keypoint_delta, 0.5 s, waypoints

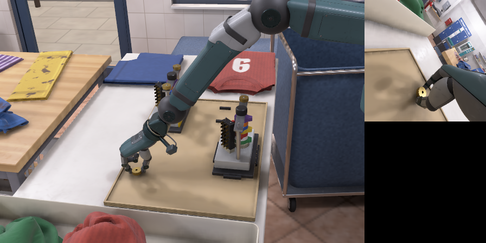R -171 782 1044, -1 98 21, -100 0 -5, 9, tips 15 30 124, 15 65 126, 6 43 70. Base. Camera 805, -3 52 86, 100 5 0

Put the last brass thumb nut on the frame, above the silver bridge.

R549461500493501500512501501t501506499i501491498m500500495 B500500500
